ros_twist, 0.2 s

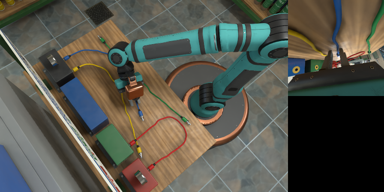R 443 -253 17, 29 65 -70, -91 41 0, 22. Camera 694 -75 990, -29 -16 -94, -67 74 8

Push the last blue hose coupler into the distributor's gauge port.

twist: {linear: {x: 0.000, y: -0.002, z: 0.001}, angular: {x: 0.00, y: 0.00, z: 0.00}}
gripper: {position: 0.024}
